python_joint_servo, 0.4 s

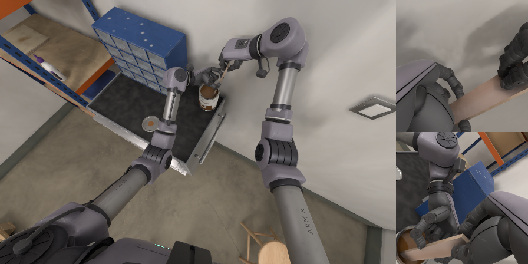R joints 60 -6 59 -142 92 109, 664 6 1245, 27 12 -95, 12 98 16, 1, tips 15 38 124, 21 54 125, 5 54 126, -11 48 121, -29 49 109. L joints 38 -7 80 50 -72 36, 666 11 1160, -12 -95 -30, -98 7 16, 16, tips 15 -25 108, 23 -67 109, 5 -45 63, -12 -42 56, -28 -40 51. Torso joints 582. Base. Camera 214 13 1669, 35 9 -93, 24 -97 0
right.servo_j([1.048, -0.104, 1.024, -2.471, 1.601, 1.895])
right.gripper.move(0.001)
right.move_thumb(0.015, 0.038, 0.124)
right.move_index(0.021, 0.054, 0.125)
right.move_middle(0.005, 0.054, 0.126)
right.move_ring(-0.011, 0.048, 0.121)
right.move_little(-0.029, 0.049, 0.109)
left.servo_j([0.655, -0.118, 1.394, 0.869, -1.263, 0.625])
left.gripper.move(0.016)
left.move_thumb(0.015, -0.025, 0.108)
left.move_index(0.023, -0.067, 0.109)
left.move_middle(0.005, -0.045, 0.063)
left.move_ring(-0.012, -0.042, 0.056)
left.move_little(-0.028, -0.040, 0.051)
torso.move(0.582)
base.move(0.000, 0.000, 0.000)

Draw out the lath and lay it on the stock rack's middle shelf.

right.servo_j([1.176, -0.113, 0.993, -2.474, 1.662, 1.974])
right.gripper.move(0.000)
right.move_thumb(0.018, 0.061, 0.115)
right.move_index(0.020, 0.043, 0.121)
right.move_middle(0.005, 0.044, 0.121)
right.move_little(-0.028, 0.049, 0.109)
left.servo_j([0.721, -0.118, 1.483, 0.850, -1.359, 0.748])
left.gripper.move(0.001)
left.move_thumb(0.017, -0.037, 0.105)
left.move_index(0.022, -0.054, 0.104)
left.move_little(-0.027, -0.040, 0.051)
